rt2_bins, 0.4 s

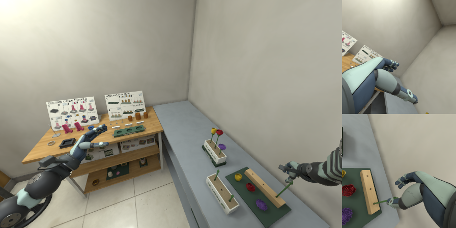R 497 -509 235, 3 -2 -100, 85 -53 4, 39, tips 12 13 105, 20 65 105, 5 65 105, -8 33 56. L 455 304 460, 56 -82 9, -81 -57 -14, 81, tips 13 10 103, 18 -89 104, 3 -89 105, -11 -90 102. Base. Camera 142 9 769, 84 8 -53, 10 -100 0

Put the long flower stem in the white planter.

0 124 105 130 133 134 125 130 128 128 128 128 128 128 128 128 128 128 128 128 128 127 128 128 128 128 0 128 128 128 128 128 128 128 128 128 128 128 128 128 128 128
